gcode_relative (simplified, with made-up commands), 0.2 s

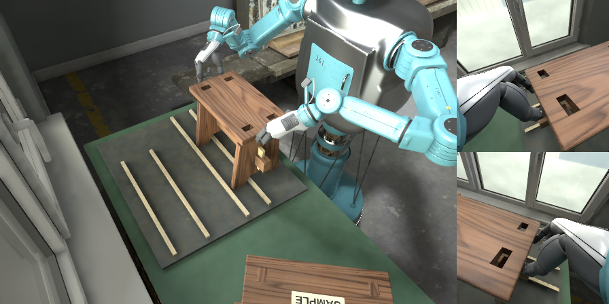R 484 -200 241, 4 50 -86, 100 -3 2, 36, tips 10 13 123, 13 84 125, 7 44 73. L 487 121 242, 2 -49 -87, -100 0 -2, 27, tips 16 -18 124, 15 -76 125, 7 -43 74. Base. Camera 995 705 986, -37 -58 -73, -84 54 0

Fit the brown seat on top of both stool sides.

T1 G91 G1 X0.6 Y-1.0 Z-3.6 A-0.9 B0.0 C-0.1 S35.8
T2 G91 G1 X0.9 Y-0.9 Z-7.4 A-0.9 B-0.1 C0.0 S28.6
